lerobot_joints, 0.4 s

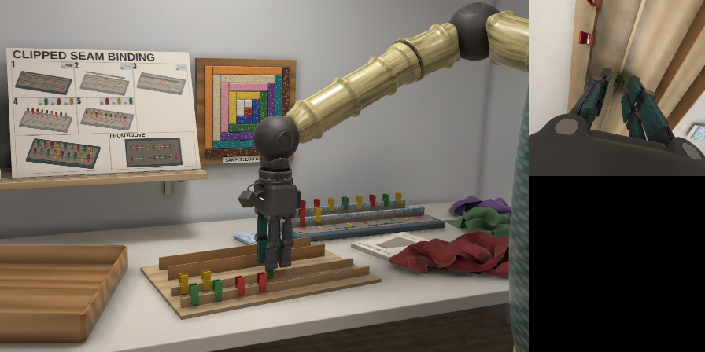R joints 106 6 63 100 103 63 -3, 639 181 837, 0 0 -100, 100 -2 0, 28. Torso joints 602. Base. Camera -306 699 1200, 87 -46 -19, -46 -89 2
{"j1.pos": 106.3, "j2.pos": 6.3, "j3.pos": 62.6, "j4.pos": 99.7, "j5.pos": 103.1, "j6.pos": 63.0, "j7.pos": -2.9, "grip.pos": 25, "t1.pos": 602.2, "forward.pos": 0.0, "left.pos": 0.0, "turn_left.pos": 0.0}

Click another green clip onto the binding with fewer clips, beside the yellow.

{"j1.pos": 104.8, "j2.pos": 5.8, "j3.pos": 61.4, "j4.pos": 99.2, "j5.pos": 101.7, "j6.pos": 61.7, "j7.pos": -2.4, "grip.pos": 25, "t1.pos": 602.3, "forward.pos": 0.0, "left.pos": 0.0, "turn_left.pos": 0.0}
